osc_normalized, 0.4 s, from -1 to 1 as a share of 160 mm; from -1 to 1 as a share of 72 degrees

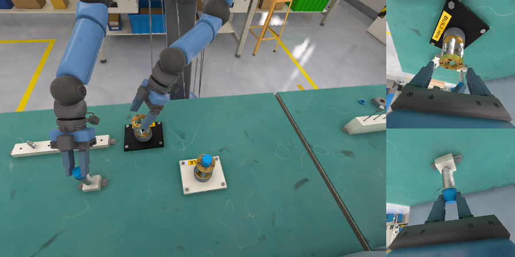R 772 -185 117, 67 7 -74, -10 100 0, 29. L 566 -59 128, 36 -48 -80, 80 60 0, 78. Camera 939 123 629, -57 1 -82, -8 99 7

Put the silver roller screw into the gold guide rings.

[-0.271, 0.083, 0.175, -0.001, -0.003, 0.186, 0.49, -0.107, 0.461, 0.144, -0.003, -0.010, 0.107, -0.66]
